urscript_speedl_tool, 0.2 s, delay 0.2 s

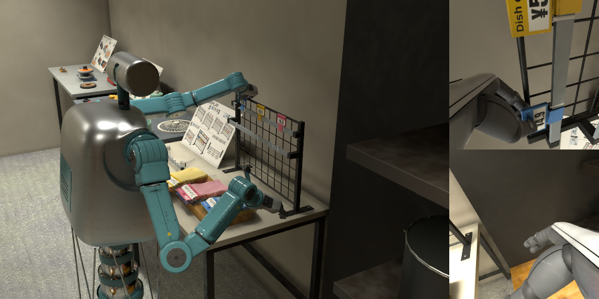R 138 808 1472, -10 67 74, 96 25 -10, 96, tips 15 -12 123, 21 106 124, 4 106 125. L 83 605 2145, -33 58 75, -90 5 -43, 0, tips 15 -38 124, 21 -53 125, 4 -53 124. Base. Camera 1005, 0 37 93, 100 0 0

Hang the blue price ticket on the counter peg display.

speedl(in_tool([0.000, 0.000, 0.000, 0.00, 0.00, 0.00]), a=5) # right
rq_move(0) # right
set_thumb([0.000, 0.000, 0.000]) # right
set_index([0.000, 0.000, 0.000]) # right
set_middle([0.000, 0.000, 0.000]) # right
speedl(in_tool([0.000, 0.000, 0.000, 0.00, 0.00, 0.00]), a=5) # left
rq_move(247) # left
set_thumb([-0.002, 0.013, 0.003]) # left
set_index([0.001, -0.019, 0.004]) # left
set_middle([-0.001, -0.012, 0.003]) # left
set_base([0.000, 0.000, 0.00])
